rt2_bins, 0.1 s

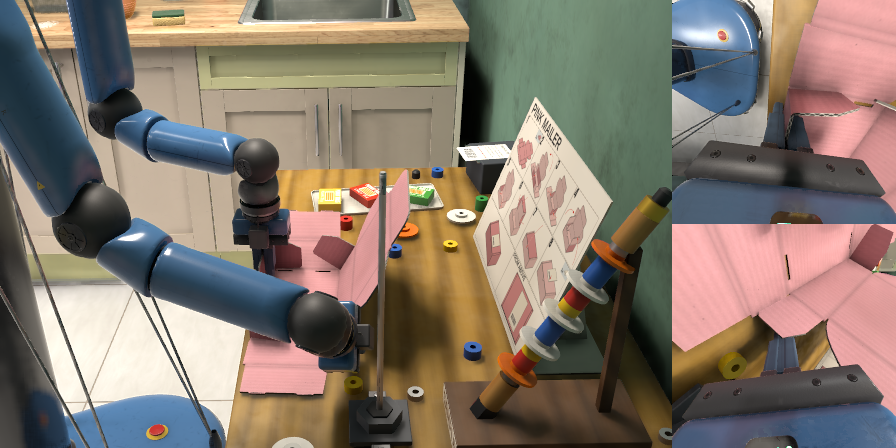R 539 -146 30, 17 70 -69, -2 71 71, 0. L 364 78 15, 0 1 -100, 100 2 0, 7. Base. Camera 601 -1088 753, -8 88 -48, 100 8 -2

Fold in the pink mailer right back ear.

0 119 125 131 128 128 128 255 128 128 128 128 128 128 254 128 128 128
